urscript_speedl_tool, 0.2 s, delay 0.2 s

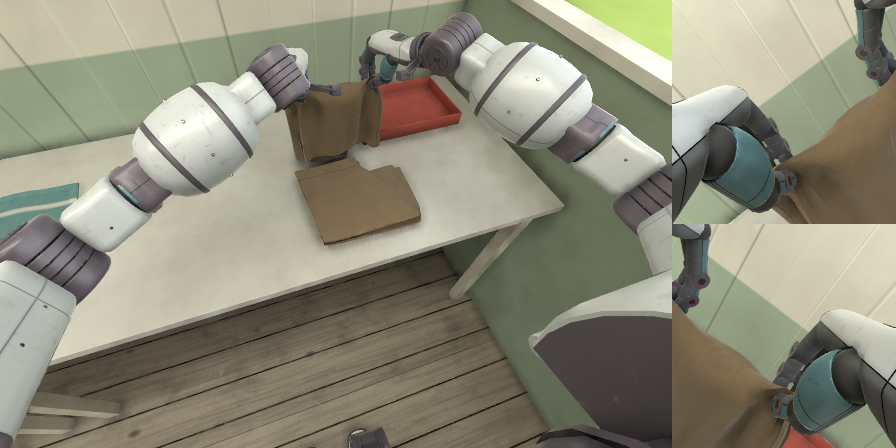R 92 453 754, -22 92 33, -51 -39 76, 2, tips 24 50 151, 31 73 154, 6 73 154. L -90 456 692, -3 92 39, 6 39 -92, 2, tips 23 -51 151, 30 -73 154, 6 -72 154. Base. Head -18 56. Camera 709, 0 83 56, 100 0 0

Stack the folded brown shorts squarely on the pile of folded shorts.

speedl(in_tool([0.017, -0.090, 0.029, -0.07, -0.01, -0.01]), a=5) # right
rq_move(255) # right
set_thumb([0.000, 0.000, 0.000]) # right
set_index([0.000, 0.000, 0.000]) # right
set_middle([0.000, 0.000, 0.000]) # right
speedl(in_tool([0.021, 0.089, 0.029, 0.09, -0.03, 0.01]), a=5) # left
rq_move(255) # left
set_thumb([0.000, 0.000, 0.000]) # left
set_index([0.000, 0.000, 0.000]) # left
set_middle([0.000, 0.000, 0.000]) # left
set_base([0.000, 0.000, 0.00])
set_head([0.00, 0.00])
